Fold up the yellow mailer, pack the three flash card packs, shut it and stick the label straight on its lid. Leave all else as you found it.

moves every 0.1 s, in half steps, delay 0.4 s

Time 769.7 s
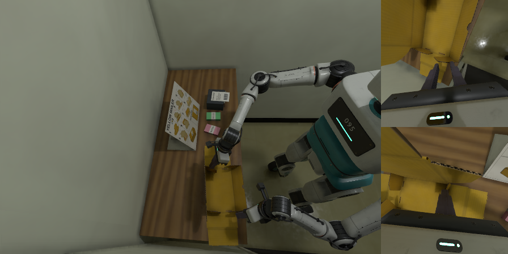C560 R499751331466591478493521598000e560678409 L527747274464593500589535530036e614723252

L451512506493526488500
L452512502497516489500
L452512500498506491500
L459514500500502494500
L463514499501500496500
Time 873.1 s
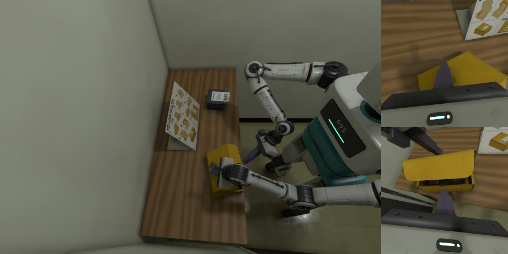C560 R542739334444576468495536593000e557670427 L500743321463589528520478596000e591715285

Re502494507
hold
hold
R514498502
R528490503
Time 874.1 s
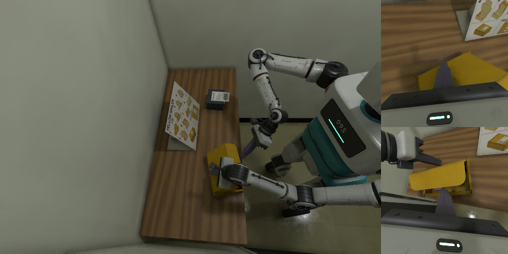C560 R539731336448576462499544590000e561666435 L500742321463589528520478596000e591715285

R456490495
R470498496
hold
hold
hold
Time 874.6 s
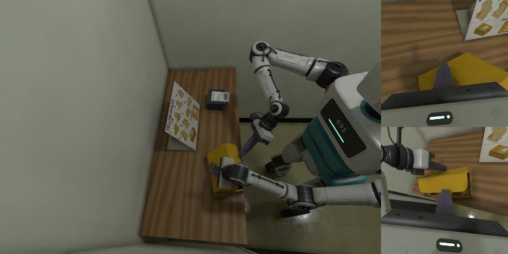C560 R534721335450576459495544590000e562659437 L500743321463589528520478596000e591715285

R494512498 L504494499500496500500
R490522497500498500500 L509486498500490500500
R492524498 L510484501500492500500
R496522501 L512488501500496500500
R500522500 L516492502
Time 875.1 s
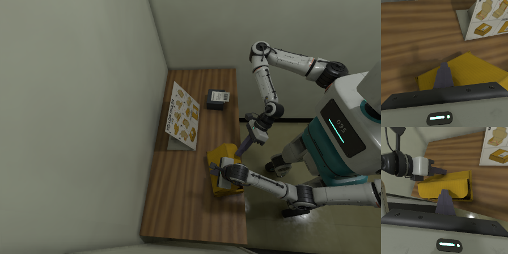C560 R531721335449576459494544589000e561660437 L500743321463589528519478596000e591715286

R504522501 L518494503500498500500
R506522502 L518498503
R506524502e499510496 L518502503
R502524501e499508498 L514504502
R500524500e499514496 L512506501
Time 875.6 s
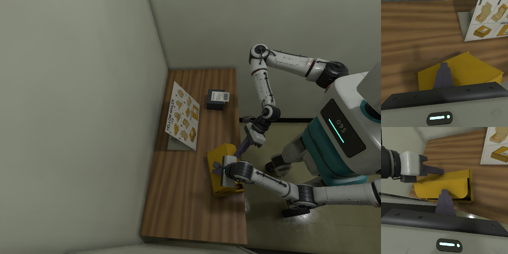C560 R530727335450576459494544589000e561664437 L503739321461588526514478597000e593717286

R500524500e499514496 L512508503
R500524500 L510508503
R498524499 L508508500
R498524499 L506508500
R496516499
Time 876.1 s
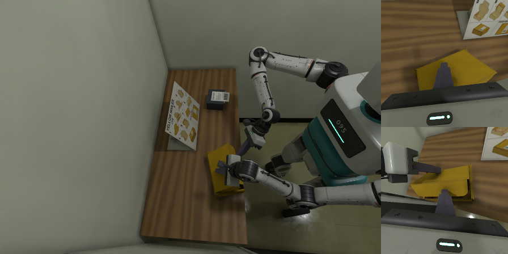C560 R531733335450576459494544589000e561667436 L507739321461588526514478597000e595719287

hold
hold
hold
R498510501 L504510501
R497520503 L506514502
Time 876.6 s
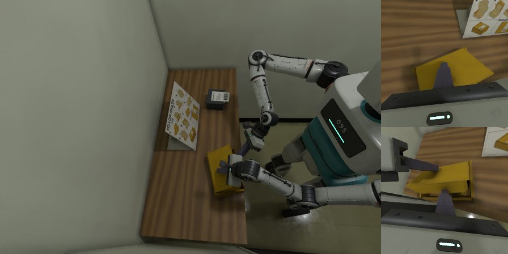C560 R531739335450576459494544589000e561670436 L508739322460588526514478597000e596720286

R497524503 L508518500
R498520501 L508518500
R502518501500498500500 L508520500
R506514502 L508520500
R508512502 L508522500
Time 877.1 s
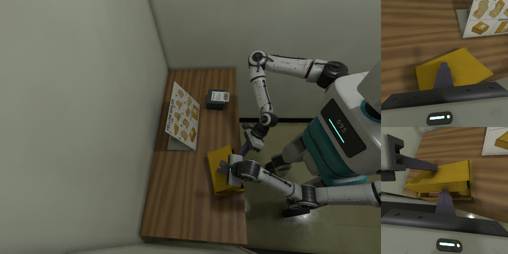C560 R531742335450576459494544589000e562672436 L509740322460588526514478597000e597721286

R510510503 L506522500
R514504504e501502502 L506522500
R519498507e501496502 L504522499
R523490508 L502520499
R525484508 L502518499
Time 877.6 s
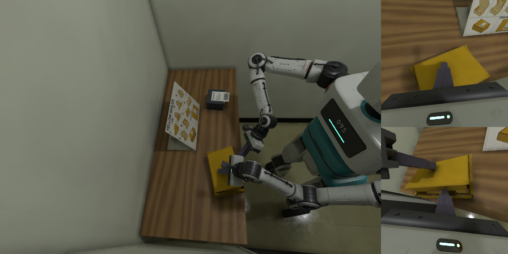C560 R533746336451576458493544589000e562675436 L510742322460588526514478597000e599722286

R517490506
L501510498
hold
hold
R497476536 L501516498
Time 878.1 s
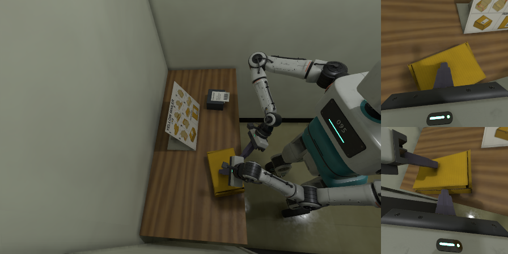C560 R539744338450576458493544589000e563674438 L511746322461588526514478597000e600724286

R492456572500498500536 L501522498
R483464582506492508500e558458579 L501522498
R475482574515488514500 L499520498
R466496568521484516500 L499516498
R462504567524482519500
